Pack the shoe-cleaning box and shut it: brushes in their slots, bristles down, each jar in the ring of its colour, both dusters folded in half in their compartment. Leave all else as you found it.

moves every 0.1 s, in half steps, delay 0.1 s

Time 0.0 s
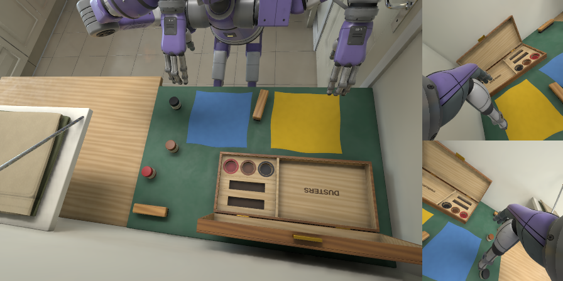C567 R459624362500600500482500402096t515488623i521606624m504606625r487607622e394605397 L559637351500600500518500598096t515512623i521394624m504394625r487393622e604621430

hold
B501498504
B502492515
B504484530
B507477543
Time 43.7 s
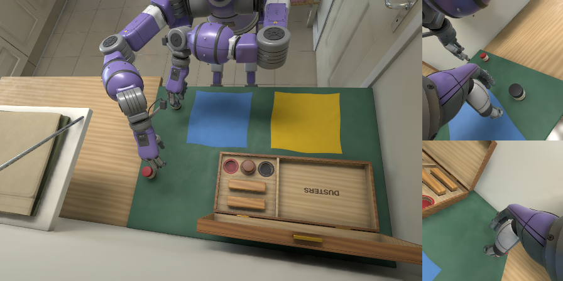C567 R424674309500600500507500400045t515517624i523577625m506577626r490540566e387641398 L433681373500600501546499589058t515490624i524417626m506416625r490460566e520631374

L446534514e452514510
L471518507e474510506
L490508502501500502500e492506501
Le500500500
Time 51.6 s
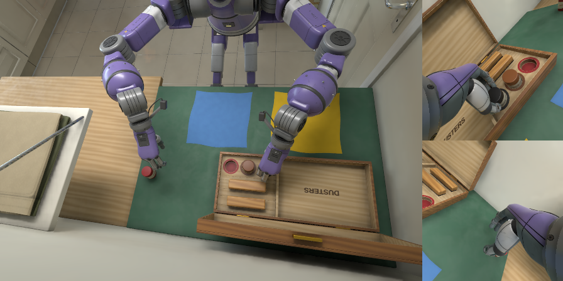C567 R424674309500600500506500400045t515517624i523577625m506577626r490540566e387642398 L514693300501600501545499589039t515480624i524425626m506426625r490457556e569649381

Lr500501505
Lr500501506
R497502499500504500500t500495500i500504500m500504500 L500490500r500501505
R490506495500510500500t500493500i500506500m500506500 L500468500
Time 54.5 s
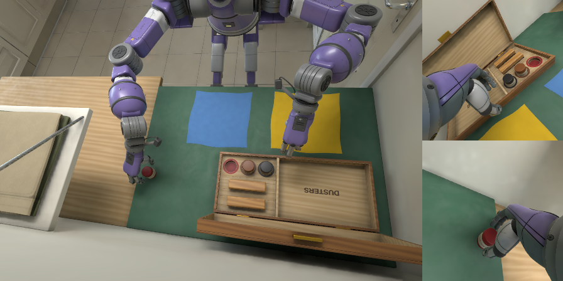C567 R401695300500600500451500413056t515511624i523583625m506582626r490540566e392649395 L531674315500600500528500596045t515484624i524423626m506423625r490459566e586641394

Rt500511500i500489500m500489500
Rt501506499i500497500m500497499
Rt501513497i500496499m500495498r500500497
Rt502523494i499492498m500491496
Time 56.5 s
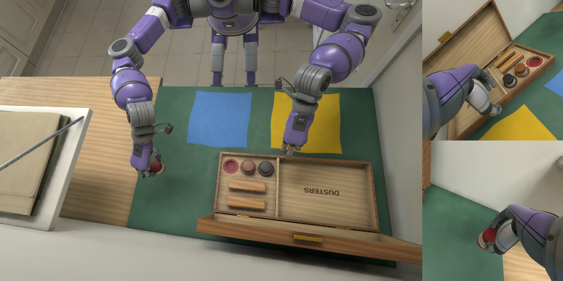C567 R421676301499600500459500409033t515523624i524572625m506571625r490542556e399640391 L531674315500600500528500596045t515484624i524423626m506423625r490459566e586641394

R604500503499486498500
R606500503500486500500
R608500502502486499500
R606500503502486499500
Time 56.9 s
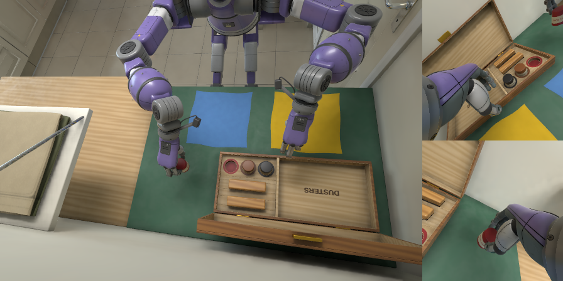C567 R443677302500600500470500405033t515523624i524572625m506571625r490542556e408640387 L531674315500600500528500596045t515484624i524423626m506423625r490459566e586641394

R604500503500484500500
R606500503500484500500
R601502502500486500500
R595516502499488498500
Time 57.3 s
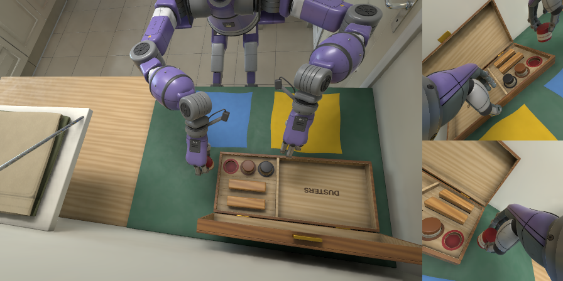C567 R466677303500600500480500402033t515523624i524572625m506571625r490542556e421639383 L531674315500600500528500596045t515484624i524423626m506423625r490459566e586641394

R575532501497490499500
R546546502
R517546500500498500500
R502530499
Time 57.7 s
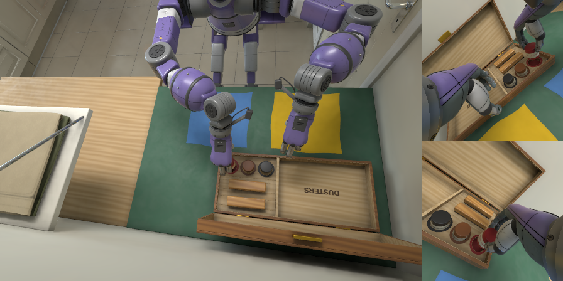C567 R482683303500600500488500401033t515523624i524572625m506571625r490542556e432642382 L531674315500600500528500596045t515484624i524423626m506423625r490459566e586641394

hold
hold
hold
R500500500
R501504502501498502500
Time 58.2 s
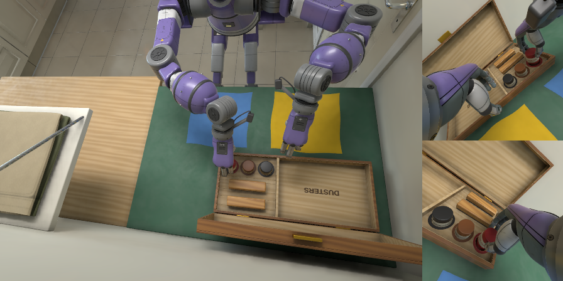C567 R482687303500600500488500401033t515523624i524572625m506571625r490542556e432644382 L531674315500600500528500596045t515484624i524423626m506423625r490459566e586641394

R499508503501498504500
R500510500t501524493r499501500
R500512500
R500512500
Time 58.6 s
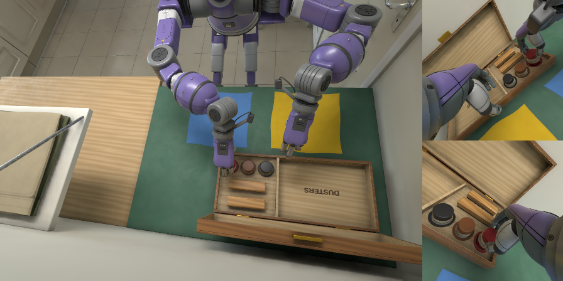C567 R482689303498600501489500401033t515523624i524572625m506571625r490543556e432644382 L531674315500600500528500596045t515484624i524423626m506423625r490459566e586641394

R498512501
R500510500
R500510500
R500510500t502523494
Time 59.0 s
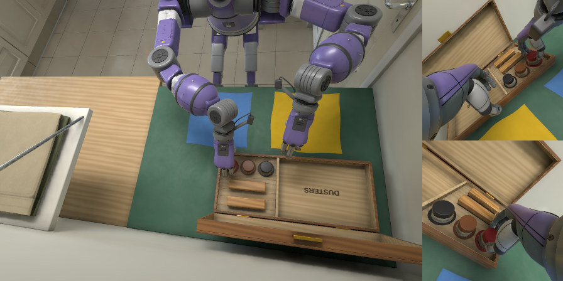C567 R482691304499600501489501401033t514523624i524572625m506571625r489543556e432646382 L531674315500600500528500596045t515484624i524423626m506423625r490459566e586641394

R500508500
R500504500
hold
Rt502522494i499489498m500489497
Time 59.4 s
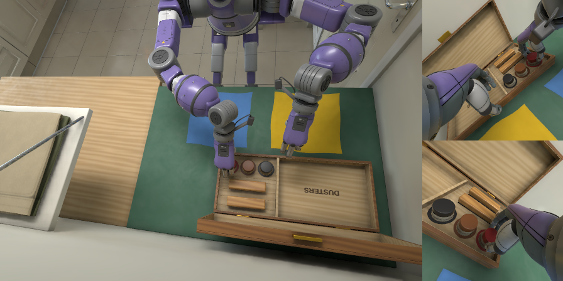C567 R482693304498600501489500401033t514523624i524571625m506571625r489543556e432646382 L531674315500600500528500596045t515484624i524423626m506423625r490459566e586641394

hold
Rt501511498i499494499m500494499
Rt500500501i499500500m500499500
Rt500499500i500501500m500501500
Rt500499500i500502500m500502500
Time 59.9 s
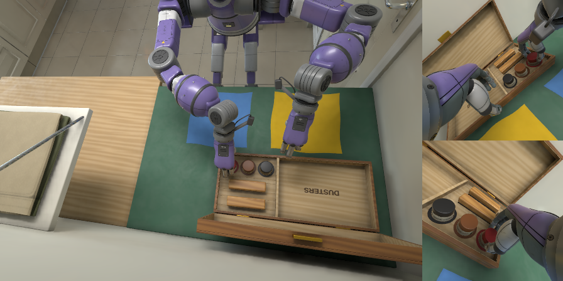C567 R482693304499600501489500401035t514522625i523572625m506571626r489543556e432646382 L531674315500600500528500596045t515484624i524423626m506423625r490459566e586641394

Rt500499499i500502499m500502499
Rt500498500i500503500m500503500
Rt501496500i500504500m500504500r500498504
Ri500502500m500503500r501497506
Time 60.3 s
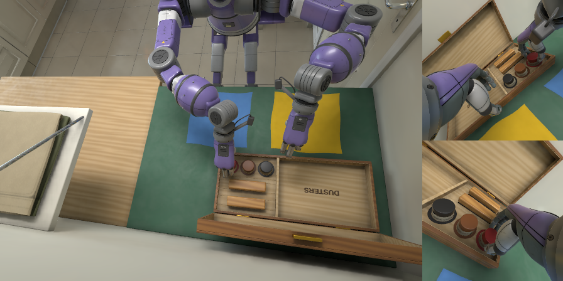C567 R482693304499600501489500401040t514519625i524575625m506575625r489543556e432646382 L531674315500600500528500596045t515484624i524423626m506423625r490459566e586641394

Ri500501500r501497507
Rr500499506
R500488500r500500504
R500466500
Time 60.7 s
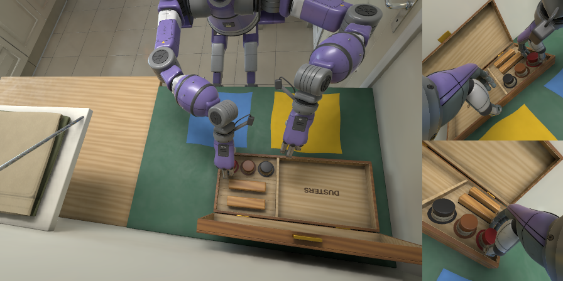C567 R482692304498600501489501401045t515516625i524577625m506577625r490540564e432646382 L531674315500600500528500596045t515484624i524423626m506423625r490459566e586641394

R500450500r500500501
R500448500r500500501
R500458500t500501500
hold
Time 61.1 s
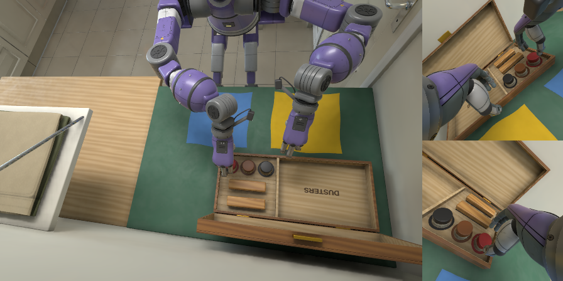C567 R482682303499600500489500401045t515516625i524577625m506577625r490540566e433642382 L531674315500600500528500596045t515484624i524423626m506423625r490459566e586641394

R500496500
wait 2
Li500498500m500501500
Lt500507501i498491501m500509497
Lt500517501i495481501m499525480
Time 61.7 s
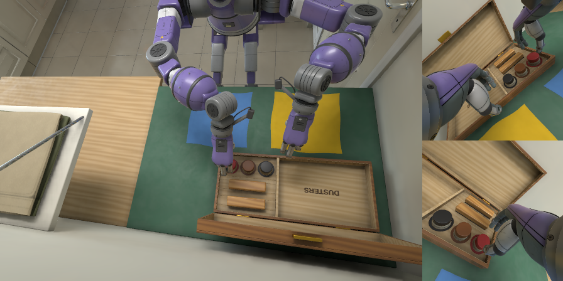C567 R482681304498600501489500401045t515517625i524577625m506577625r490540566e433640382 L531674315500600500528500596046t515484624i524422626m506424625r490459566e586641394

Lt500524499i493479499m500531460
Lt501522498i494481497m501521460
Li496489497m501509474
Lm500501488
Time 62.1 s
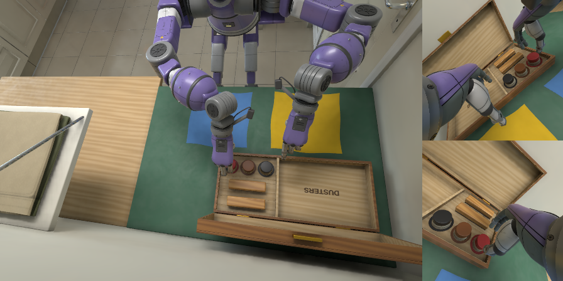C567 R482681304499600501489500401045t515517625i524577625m506577625r490540566e433640382 L531674315500600500528500596068t515509624i516397625m506456584r490459566e586641394

Lm500500493
hold
hold
Rt500499500i500502501m500499500
Rt500493501i499509502m499491497
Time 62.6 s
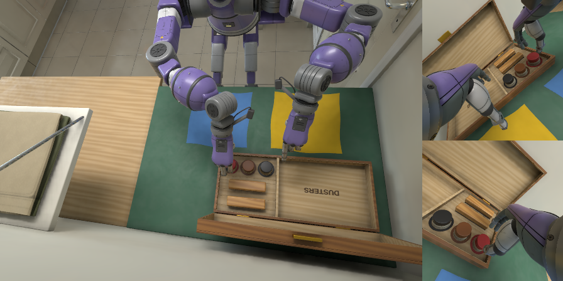C567 R482681304499600501489500401045t515517625i524577625m506577625r490540566e433640382 L531674315500600500528500596072t515512623i515395624m506456574r490459566e586641394

Rt500483501i496519501m499475480
Rt500476499i493523498m500469459
Rt500478497i494519496m500479460
Ri495510497m501491474
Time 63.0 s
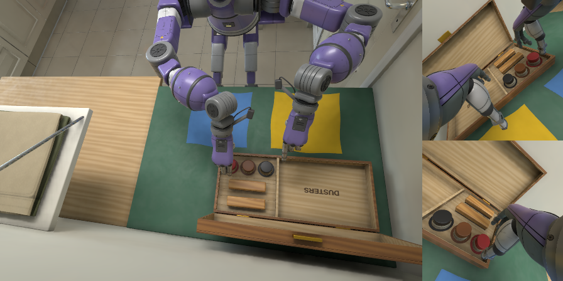C567 R482681304499600501489500401057t515502626i520595627m505551604r490540566e433640382 L531674315500600500528500596072t515512623i515395624m506456574r490459566e586641394

Rm501499488
Rm501499494
Rm500500496
hold
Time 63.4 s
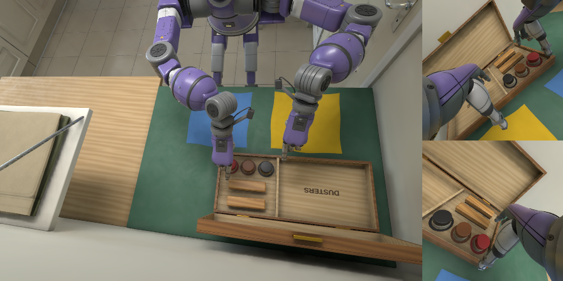C567 R482681304499600501489500401071t515488623i515605624m506544576r490540566e433640382 L531674315500600500528500596072t515512623i515395624m506456574r490459566e586641394

hold
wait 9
R484500525t500506502i500494502 L481506522500498500500t500494502i500506502
R468500555t500513502i500487502 L461510545500494500500t500488502i500513502
R453498578499502498500t500517501i500483501 L445514564500492500500t500485501i500517501
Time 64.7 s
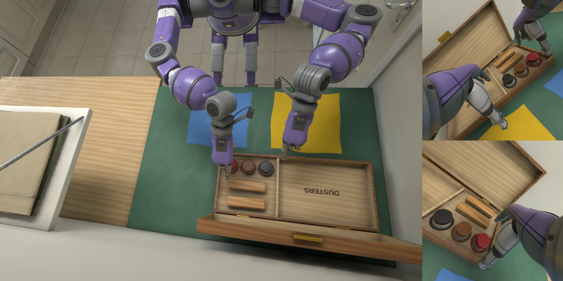C567 R481681305498600501489500401070t515489623i515604624m506543575r490540566e430640382 L529674317500600500527500596070t515511623i515396624m506456574r490459566e586642394

R445500592 L437518575500490500500
R441500597500502500500t500509500i500490500 L433520581500490500500t500492499i500510499
R440500600502502499500t500505500 L429522583502490499500e484492485
R442500599502502499500t500505500 L432526579502490499500t500493500i500504500
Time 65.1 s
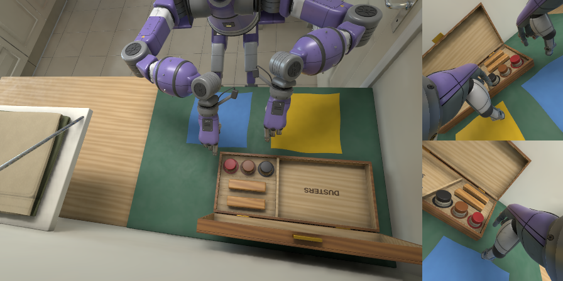C567 R470681323499600499487499401044t515506624i515586625m506543575r490540566e408640387 L516678332500600499521501598046t515496624i515413625m506456574r490459566e586642394

R442502599502502499500t501512499i501491499m500500498r500500498 L437532575500492500500i500504500
R445508596t500502500i500499500m500501500r500500501 L445544564t500488500i501511500m500500498r500500498
R446516593t500508499i500492499m500500499r500500499 L450550555503498501500t499500500i500501500m500501500r500501500
R449532586503502501500t500496500i500504500m500500501r500500501 L460550547t500501500i500497501
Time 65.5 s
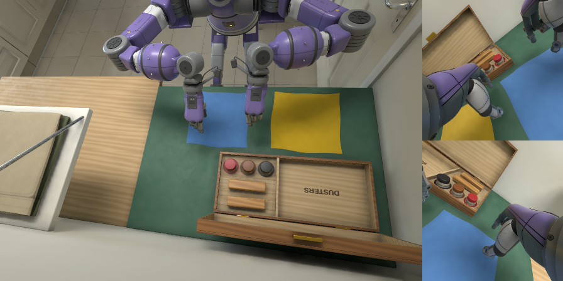C567 R458682344500600499486499401030t515515624i516578625m506544573r490540565e390640396 L502685347500600499515501599034t516488624i515421625m506456574r490459566e580643389

R457546572i500504500 L470540535m500500501r500500501
R468548555 L486522518t500501500
R475542542502500499500 L496508506500500500500i500499500
R488526524
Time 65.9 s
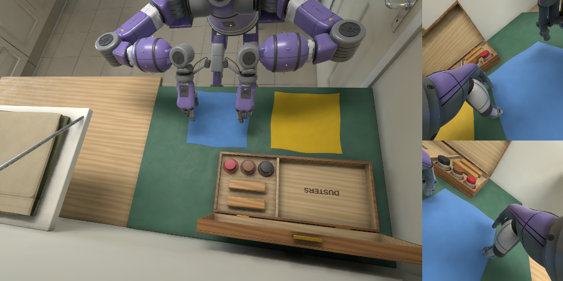C567 R448690359500600499485499401035t515512624i515582625m506544574r490540566e379645406 L496693355500600500515500599036t515489624i515418626m506457574r490460566e575647385

hold
hold
L500500500
hold
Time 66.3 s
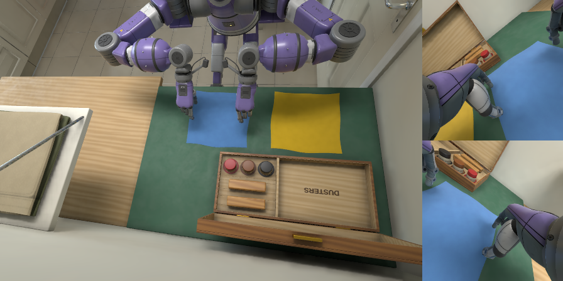C567 R446693362500600500486500401036t515512624i515582625m506544574r490540566e377647408 L496693355500600500515500599037t515489624i515418626m506456574r490460566e575647385

hold
R500526500 L500526500e497506499
R500550500 L500550500e497518499
R500550500 L499548498
R500536500 L500534500
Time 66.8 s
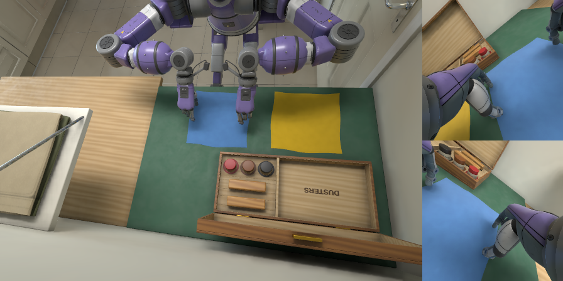C567 R446698362500600500486500401036t515512624i515582625m506544574r490540566e377650408 L496699355500600500515500599037t515489624i515417626m506456574r490460566e575648385

R501518502 L501518502
L500506500
hold
hold
